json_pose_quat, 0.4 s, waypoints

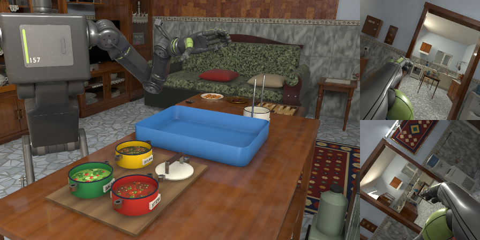R 466 -175 386, 19 97 14, 98 -20 7, 96, tips 15 -12 123, 21 106 124, 4 106 125, -13 107 122, -28 104 102. L 415 457 360, 96 -13 -26, -25 -84 -49, 96, tips 15 36 106, 21 -130 107, 4 -130 109, -13 -131 105, -30 -123 86. Base. Camera 1311 -52 459, -86 41 -32, 42 91 2
{"right": {"position": [0.466, -0.175, 0.386], "rotation": [0.460, -0.492, -0.436, -0.597], "gripper": 0.096, "thumb": [0.015, -0.012, 0.123], "index": [0.021, 0.106, 0.124], "middle": [0.004, 0.106, 0.125], "ring": [-0.013, 0.107, 0.122], "little": [-0.028, 0.104, 0.102]}, "left": {"position": [0.415, 0.457, 0.360], "rotation": [0.118, -0.750, 0.259, -0.597], "gripper": 0.096, "thumb": [0.015, 0.036, 0.106], "index": [0.021, -0.130, 0.107], "middle": [0.004, -0.130, 0.109], "ring": [-0.013, -0.131, 0.105], "little": [-0.030, -0.123, 0.086]}, "base": [0.000, 0.000, 0.000]}

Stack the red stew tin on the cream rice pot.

{"left": {"position": [0.461, 0.419, 0.342], "rotation": [0.139, -0.816, 0.331, -0.453], "middle": [0.004, -0.130, 0.108], "little": [-0.031, -0.125, 0.083]}}
